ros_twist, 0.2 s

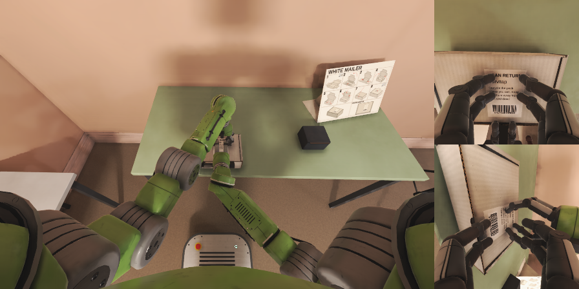R 501 -18 121, 82 -1 -57, 57 -1 82, 52, tips 19 -34 147, 18 34 146, -18 34 147, -18 -34 147. L 577 -22 92, 2 1 -100, 0 -100 -1, 40, tips 19 28 147, 18 -28 147, -18 -28 147, -18 27 147. Base. Head 0 57. Camera 99 -1 808, 54 0 -84, 0 -100 0

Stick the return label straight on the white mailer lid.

right_twist: {linear: {x: 0.002, y: 0.000, z: -0.001}, angular: {x: 0.00, y: 0.00, z: 0.00}}
right_gripper: {position: 0.053}
right_thumb: {thumb_x: 0.000, thumb_y: 0.000, thumb_z: 0.000}
right_index: {index_x: 0.000, index_y: 0.000, index_z: 0.000}
right_middle: {middle_x: 0.000, middle_y: 0.000, middle_z: 0.000}
right_ring: {ring_x: 0.000, ring_y: 0.000, ring_z: 0.000}
left_twist: {linear: {x: 0.017, y: -0.008, z: 0.046}, angular: {x: 0.02, y: -0.10, z: -0.01}}
left_gripper: {position: 0.041}
left_thumb: {thumb_x: -0.002, thumb_y: -0.004, thumb_z: -0.006}
left_index: {index_x: 0.000, index_y: 0.000, index_z: 0.000}
left_middle: {middle_x: 0.000, middle_y: 0.000, middle_z: 0.000}
left_ring: {ring_x: 0.000, ring_y: 0.000, ring_z: 0.000}
cmd_vel: {linear: {x: 0.000, y: 0.000}, angular: {z: 0.00}}
head: {pan: 0.00, tilt: 0.00}
